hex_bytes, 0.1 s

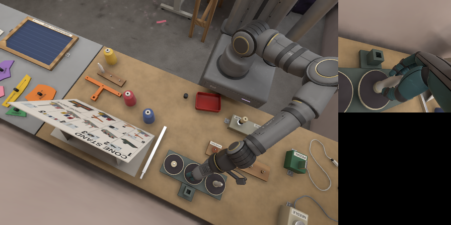R 141 682 12, 0 100 0, -93 1 -36, 26, tips 13 20 104, 18 58 105, 3 58 105. Base. Camera 761, 5 93 36, 100 -5 0

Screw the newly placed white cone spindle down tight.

8067F7804800800800CBF800800800800800800800800800800800800
